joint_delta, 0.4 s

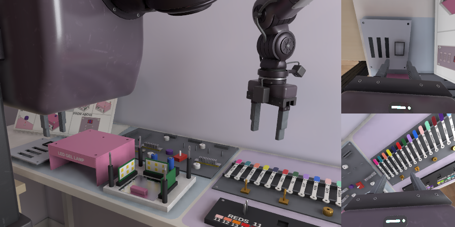R joints 113 45 -127 105 -66 11 -9, 474 -236 143, 0 0 -100, -41 -91 -1, 67. L joints 109 95 -130 124 -72 -13 27, 299 382 71, 0 -1 -100, 100 -1 0, 47. Torso joints 741. Base. Camera -236 -415 375, 81 53 -27, 55 -83 1

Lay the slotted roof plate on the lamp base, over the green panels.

R497500499499503497500500 L450508507442551494463500 T503 B500500500
